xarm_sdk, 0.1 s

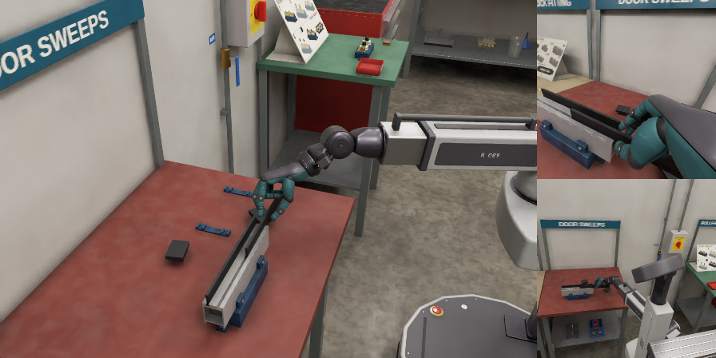R 688 334 127, 10 54 -84, 99 6 16, 17, tips 15 32 122, 23 64 123, 7 63 123, -8 29 72, -18 30 63. Base. Camera 417 1191 834, 25 -79 -56, -95 -30 0
arm.set_servo_cartesian([688.4, 334.5, 126.5, 169.2, -31.8, 99.4])
arm.set_gripper_position(152)
arm.move_thumb(15.2, 32.0, 121.9)
arm.move_index(23.5, 64.1, 123.0)
arm.move_middle(6.9, 63.3, 123.0)
arm.move_ring(-8.2, 29.0, 71.7)
arm.move_little(-17.5, 30.4, 63.1)
base.move(0.0, 0.0, 0.0)

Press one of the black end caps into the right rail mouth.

arm.set_servo_cartesian([688.4, 334.3, 126.6, 169.2, -31.8, 99.4])
arm.set_gripper_position(143)
arm.move_thumb(14.6, 32.5, 121.9)
arm.move_index(23.5, 62.6, 123.0)
arm.move_middle(7.3, 64.0, 123.1)
arm.move_ring(-8.2, 30.0, 75.4)
arm.move_little(-17.5, 30.5, 67.3)
